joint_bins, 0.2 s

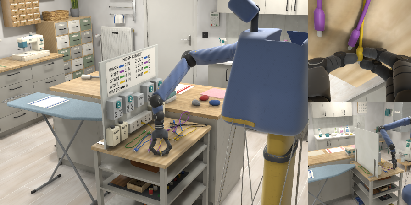R joints 79 18 -117 97 -56 -7 -53, 619 20 6, -11 10 -99, -76 -65 2, 6, tips 0 -15 158, 15 15 160, -15 11 160. Torso joints 893. Base. Camera -515 1993 1134, 49 -81 -32, -86 -51 -2

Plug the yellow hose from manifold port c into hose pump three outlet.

131 126 124 130 129 129 119 0 128 128 128 128 128 128 128 128 128 129 128 128 128
